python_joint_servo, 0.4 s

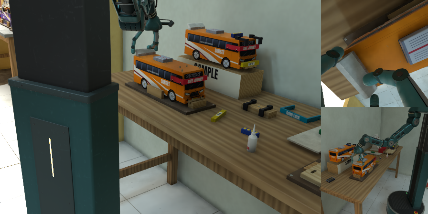R joints -21 47 63 -10 -71 -165, 643 198 172, -1 0 -100, -99 -11 1, 87, tips 0 -68 152, -10 -6 132, -65 38 152. Torso joints 725. Base. Camera -679 -536 481, 83 42 -36, 46 -89 3
arm.servo_j([-0.368, 0.814, 1.093, -0.173, -1.242, -2.886])
arm.gripper.move(0.087)
arm.move_thumb(0.000, -0.068, 0.152)
arm.move_index(-0.010, -0.006, 0.132)
arm.move_middle(-0.065, 0.038, 0.152)
torso.move(0.725)
base.move(0.000, 0.000, 0.000)

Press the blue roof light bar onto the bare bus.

arm.servo_j([-0.232, 0.812, 1.221, -0.207, -1.510, -2.751])
arm.move_middle(-0.066, 0.038, 0.153)
